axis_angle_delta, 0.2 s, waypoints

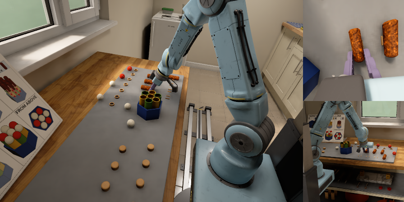R 433 -279 28, 42 -1 -91, 1 -100 1, 23. Base. Camera 291 450 495, 15 -80 -59, -97 -24 8

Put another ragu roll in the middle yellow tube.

position: 0.0 0.0 0.0; rotation: 0.02 0.28 0.96 0.1; gripper: 2.0
base: 0.0 -0.1 0.0
